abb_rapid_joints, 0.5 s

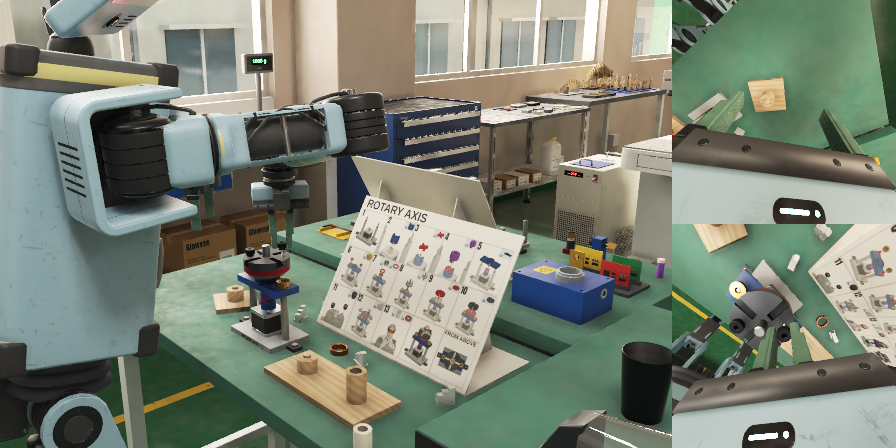R joints 103 17 -103 102 91 -78 -154, 399 -26 210, 0 0 -100, 85 -52 0, 19. L joints 79 58 -76 119 79 -92 15, 385 266 201, 0 0 -100, 71 70 0, 106. Torso joints 508. Base. Camera -389 -1135 643, 62 73 -28, 76 -65 -2
T_ROB_R: MoveAbsJ [103.5,17.2,-102.9,102.0,90.9,-77.6,-154.2], vmax, fine, tool0;
T_ROB_R: g_MoveTo 18.8;
T_ROB_L: MoveAbsJ [79.1,57.5,-76.0,119.0,78.5,-92.0,14.5], vmax, fine, tool0;
T_ROB_L: g_MoveTo 106.1;
Set_torso [507.7];
Set_base [0.0,0.0,0.0];

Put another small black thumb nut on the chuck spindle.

T_ROB_R: MoveAbsJ [102.5,17.3,-103.6,101.7,89.8,-76.8,-153.3], vmax, fine, tool0;
T_ROB_R: g_MoveTo 0.0;
Set_base [0.1,0.1,0.0];
